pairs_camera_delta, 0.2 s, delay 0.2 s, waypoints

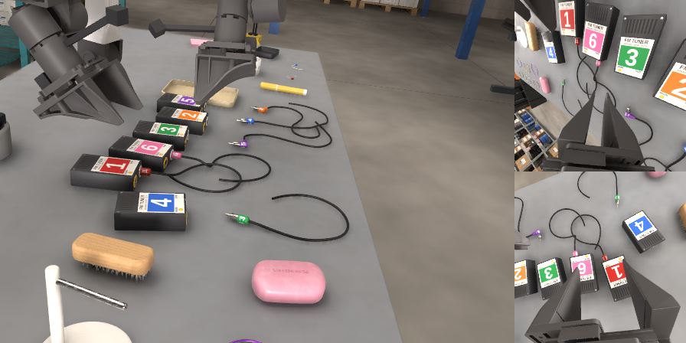R -200 -94 758, 53 80 27, -18 42 -89, 71. L -104 -133 880, -10 99 -13, 5 14 99, 17. Camera 393, 12 -88 -45

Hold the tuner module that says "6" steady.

done
